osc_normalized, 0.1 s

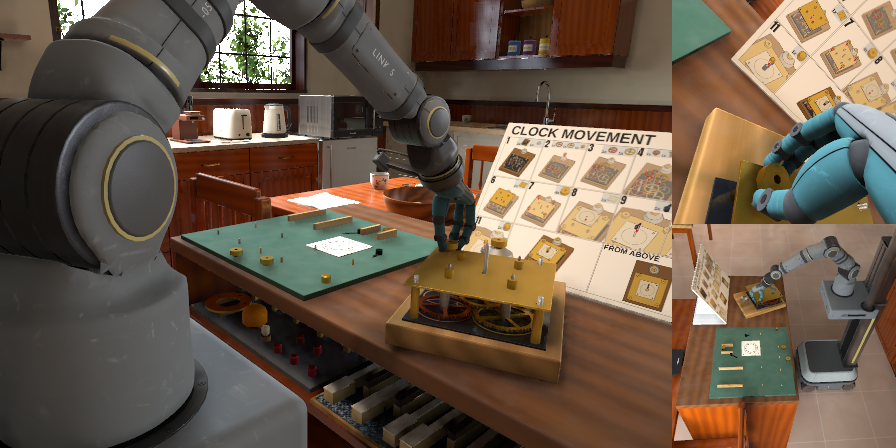R 601 77 98, -1 1 -100, 100 -8 -2, 16, tips 13 21 104, 20 50 105, 6 51 105. Base. Camera -28 -344 323, 65 71 -26, 74 -67 1

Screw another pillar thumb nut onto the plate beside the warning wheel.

[0.003, -0.001, 0.005, 0.004, -0.006, -0.221, 0.97, 0.000, 0.000, 0.000, 0.000, 0.000, 0.000, 0.000, 0.000, 0.000, 0.000, 0.000, 0.000]
